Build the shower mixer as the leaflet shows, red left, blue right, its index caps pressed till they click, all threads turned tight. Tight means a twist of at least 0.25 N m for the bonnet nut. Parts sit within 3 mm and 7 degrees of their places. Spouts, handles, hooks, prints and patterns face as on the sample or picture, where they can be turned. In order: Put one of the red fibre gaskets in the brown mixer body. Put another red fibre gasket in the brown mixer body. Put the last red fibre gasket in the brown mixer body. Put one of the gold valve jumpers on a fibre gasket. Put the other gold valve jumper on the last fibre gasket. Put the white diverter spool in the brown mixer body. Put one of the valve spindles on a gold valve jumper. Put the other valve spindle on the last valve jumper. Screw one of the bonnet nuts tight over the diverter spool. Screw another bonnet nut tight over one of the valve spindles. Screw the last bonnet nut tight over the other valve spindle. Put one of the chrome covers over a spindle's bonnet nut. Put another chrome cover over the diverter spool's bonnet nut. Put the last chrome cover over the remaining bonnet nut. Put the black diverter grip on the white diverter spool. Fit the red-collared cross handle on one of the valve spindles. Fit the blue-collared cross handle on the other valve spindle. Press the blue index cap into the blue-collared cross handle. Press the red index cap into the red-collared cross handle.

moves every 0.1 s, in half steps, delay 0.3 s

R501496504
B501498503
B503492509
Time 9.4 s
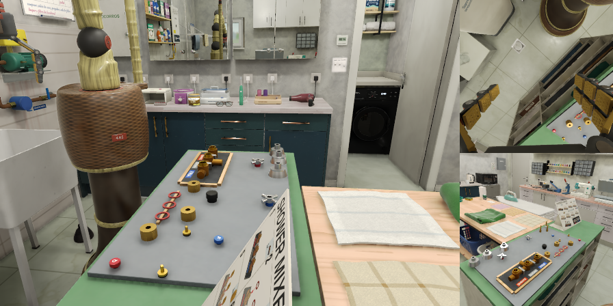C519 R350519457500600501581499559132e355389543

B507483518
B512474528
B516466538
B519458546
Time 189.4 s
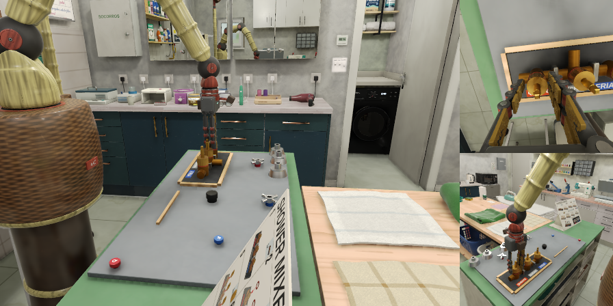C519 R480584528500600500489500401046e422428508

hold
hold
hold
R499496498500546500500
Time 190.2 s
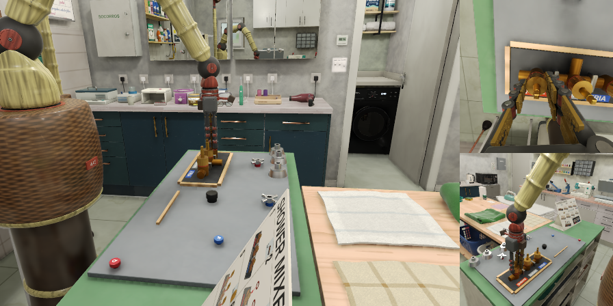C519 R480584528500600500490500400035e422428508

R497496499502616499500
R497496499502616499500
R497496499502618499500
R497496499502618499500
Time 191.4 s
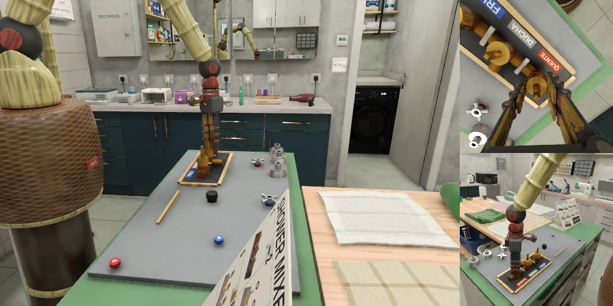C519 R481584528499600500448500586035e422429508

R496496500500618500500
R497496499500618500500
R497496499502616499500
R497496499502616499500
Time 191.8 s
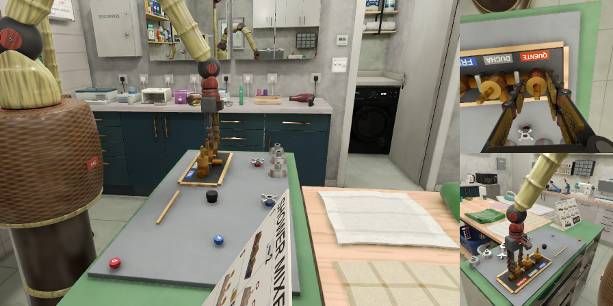C519 R480584527500600500529500596035e422428508

R498496501502618499500
R498496501502618499500
R498496501502616499500
R498496501502616499500
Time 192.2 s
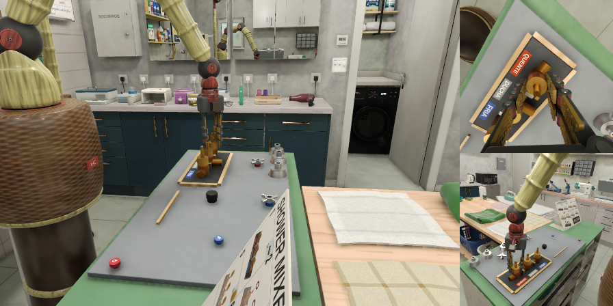C519 R480584527500600499590501543035e422429508

R498496501502618499510
R498496501501618497500
R497496499501610497500
R497496499501570497500
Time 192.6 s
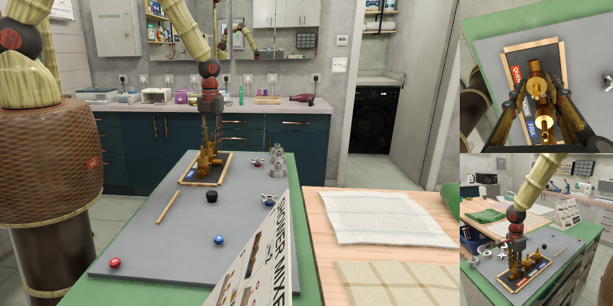C519 R480584528499600499592501462035e422429508

R497496499502528499500
R499496498
hold
hold
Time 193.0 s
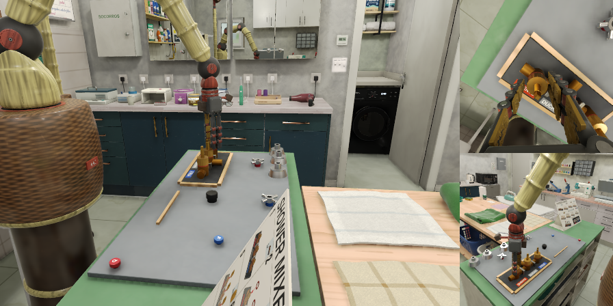C519 R480584528500600500552500415045e422429508

hold
R496496498500454500500
R496496498500408500500
R496496498499384498500
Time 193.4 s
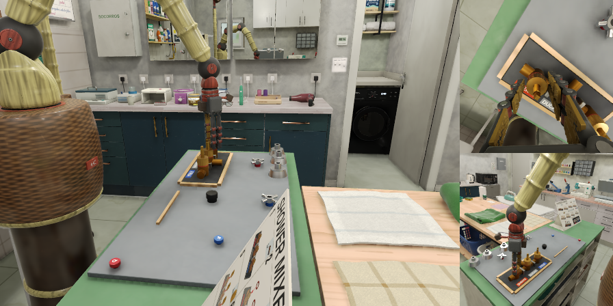C519 R480584528500600500552500415045e422429508

R497496499499382498500
R497496499498382501500
R498498497498384501500
R498498497500384500500
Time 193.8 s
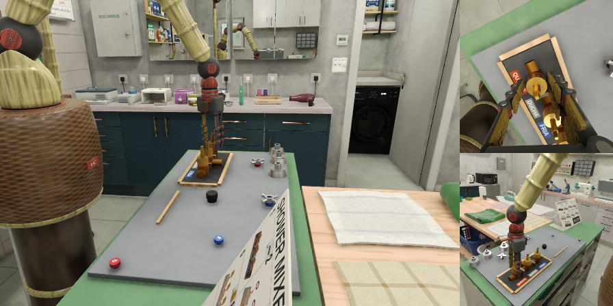C519 R480584528500600500592500461045e422428508

R498496497500382500500
R497494499500382500500
R497496499500382500500
R497498499500384500500
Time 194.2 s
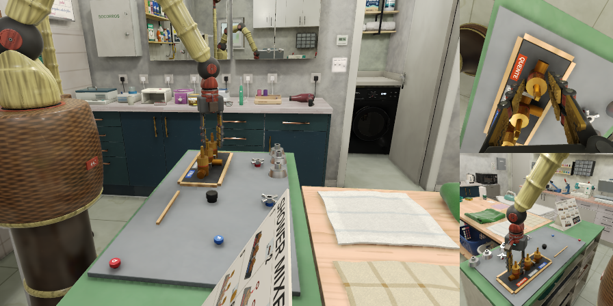C519 R480584528500600500591500542045e422429508

R498498497498384501500
R498496497497382499500
R499496498499382498500
R497496499500384500500
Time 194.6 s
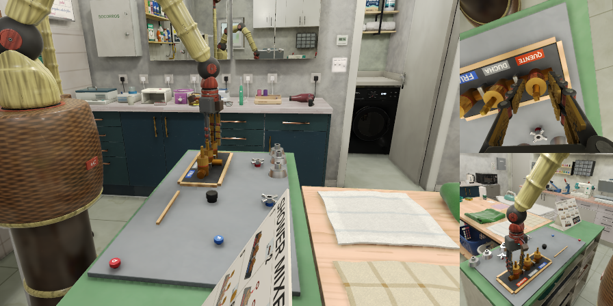C519 R480584528500600500530500595045e422429508

R496496498500384500500
R499496498500382500500
R499496498500382500500
R497496499498382501500
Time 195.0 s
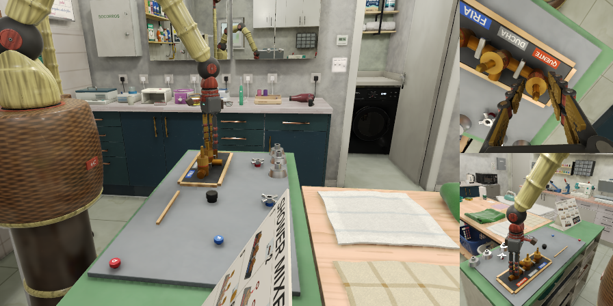C519 R480584528500600500449500586045e422429508

R497496499499384498500
R497496499499384498500
R496496498500382500500
R496496498498382501500
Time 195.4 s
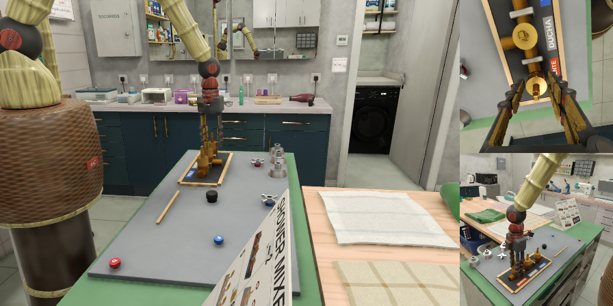C519 R480584528500600500402500520045e422429508

R499498498500384500500
R497498499500384500500
R497496499500382500482
R497496499499382498500
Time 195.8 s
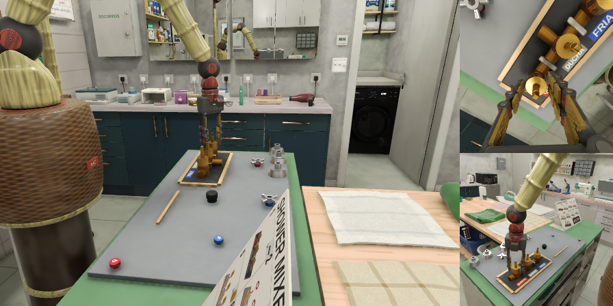C519 R480584528500600500419500441045e422429508

R497496499499390498500
R496496498500430500500
R498496497500472500500
R499496498
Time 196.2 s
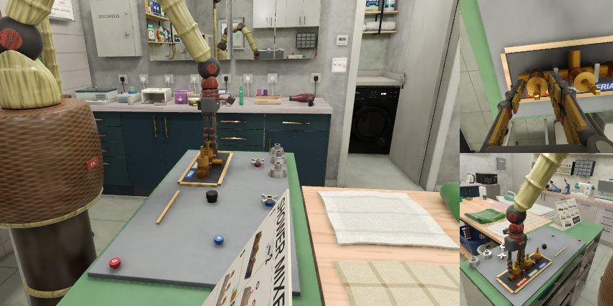C519 R481584528500600500490500401045e422429508

hold
hold
hold
R498496501500546500500
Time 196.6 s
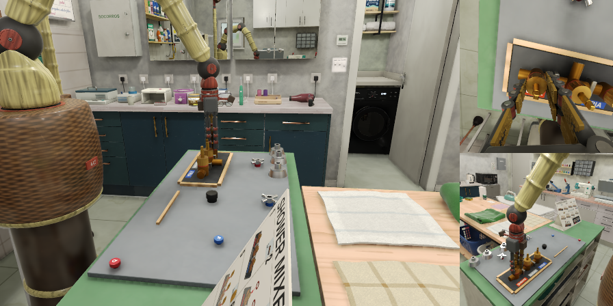C519 R480584528500600500511500401036e422429508

R498496501502590499500
R500496500502614499500
R499496498502616499500
R499496498502616499500
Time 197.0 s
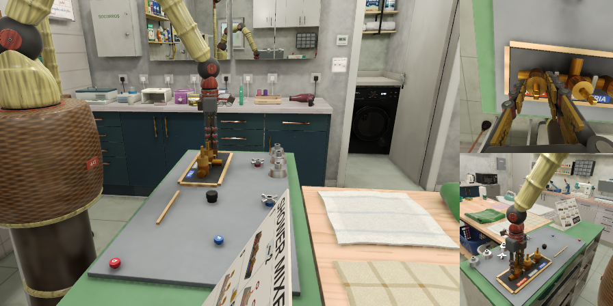C519 R480584528500600500491500400036e422429508

R499496498502616499500
R499496498502614499500
R499496498502614499500
R499496498503614498500
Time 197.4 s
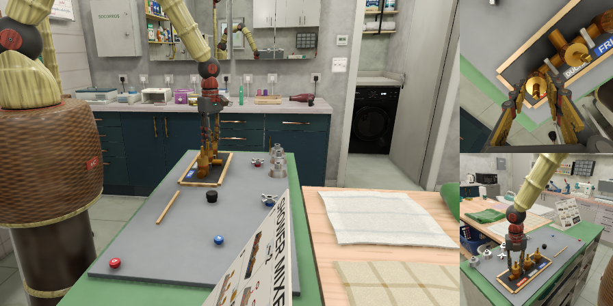C519 R480584528500600499421499438036e422429508

R497496499502614496500
R497496499501614497500
R497496499501614497500
R496496498501614497500
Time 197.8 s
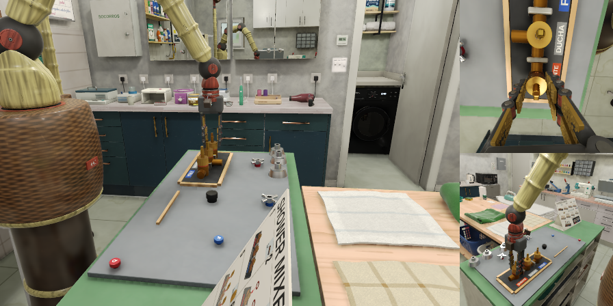C519 R480584528499600500401499515036e423429508

R496496498501614497500
R496496498499614498500
R496496498499614498500
R497496499499614498500
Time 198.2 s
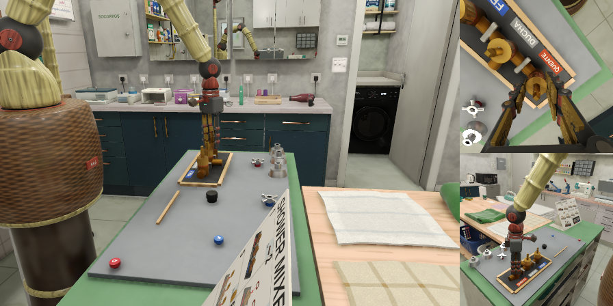C519 R481585528499600500443499582036e423429508

R497496499499618498500
R497496499500618500500
R497496499503618501500
R499496498502618499500
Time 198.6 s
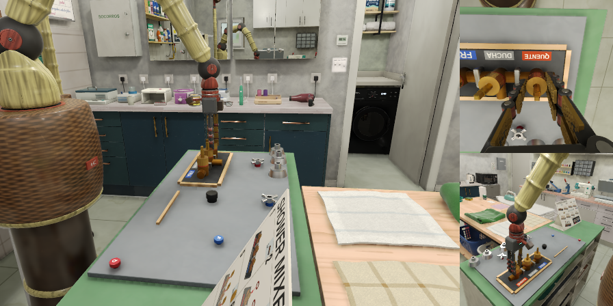C519 R480585527500600500518501598036e422429507

R497496499502620499500
R499496498500618500500
R498496497500612500500
R497496499501572497500
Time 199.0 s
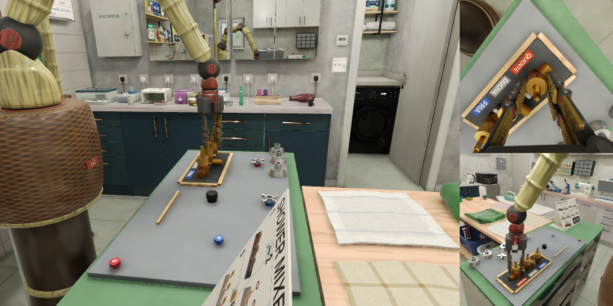C519 R480585528500600500584500554036e422429508

R496496498499532498500
hold
R497496499
R497496499500506500500
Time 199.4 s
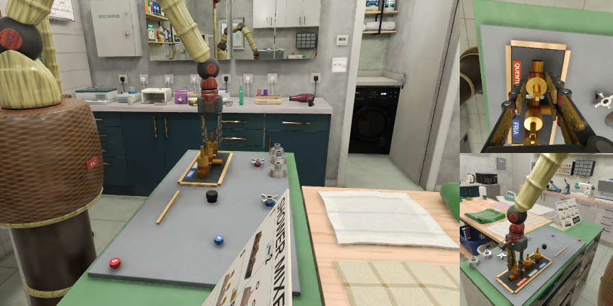C519 R480585528501600500600499496036e422429508

R497496499502530499500
R497496499502556499500
R499496498502572499500
R497496495502570499500
